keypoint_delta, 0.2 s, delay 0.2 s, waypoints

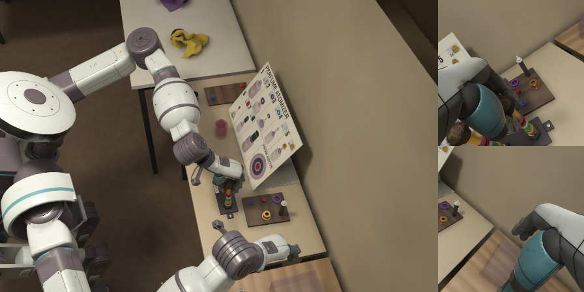R 158 1112 414, 0 100 0, 91 0 41, 119, tips 21 -14 152, 30 130 154, 6 130 155. L 69 1264 737, 5 100 -3, -99 4 -15, 8, tips 22 -42 153, 35 -71 155, 9 -69 154. Camera 1409, 2 81 59, 100 -3 0

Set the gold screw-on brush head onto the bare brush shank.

R500501500t500500500 L503503503504499501487499482t502486496i497512495m500504498
